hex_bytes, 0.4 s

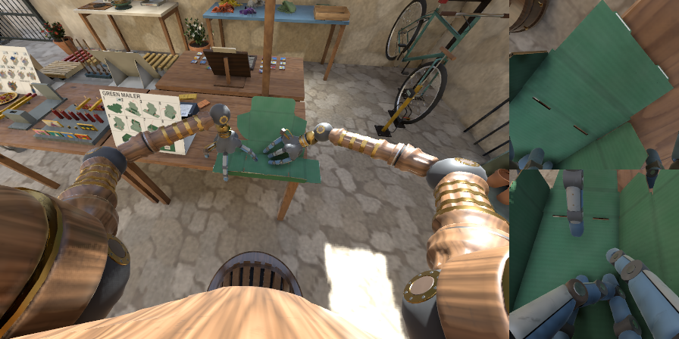R 81 699 564, -78 63 4, 48 55 69, 0, tips 0 24 161, 32 5 190, 1 31 189, -29 3 188. L -122 713 556, 5 100 0, -99 5 12, 195, tips 0 132 162, 129 0 167, 0 -129 166, -131 0 166. Base. Camera 1541, 0 83 56, 100 0 0

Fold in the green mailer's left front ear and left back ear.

800800800800800800F128007F18088008008007EE80A7F78008008007FF7CC7ED80080080000080078886179280084C80085B840866800841800800800
